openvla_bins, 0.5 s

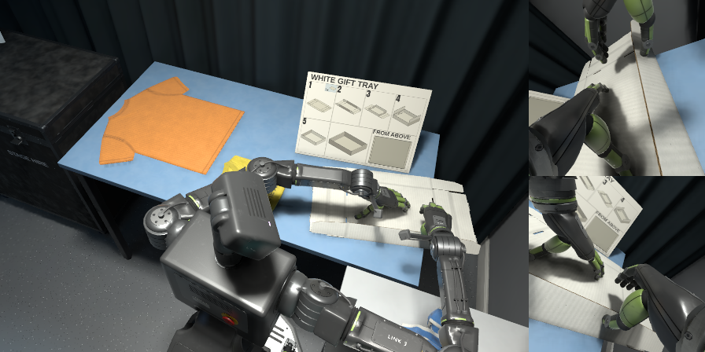R 493 152 1219, 8 33 94, 25 -92 30, 67, tips 16 7 125, 21 90 125, 4 89 125, -12 90 122, -27 92 108. L 388 134 1310, -2 62 78, -98 15 -14, 96, tips 13 37 105, 18 -132 106, 5 -147 105, -13 -131 104, -31 -125 83. Base. Camera 1892, 1 -63 -78

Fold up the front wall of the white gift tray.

128 128 128 128 128 128 186 128 127 128 128 128 128 128 128 128 128 128 128 128 128 128 128 128 128 128 128 128 255 128 128 128 128 128 128 128 128 128 128 128 128 128 128 128 128 128 128
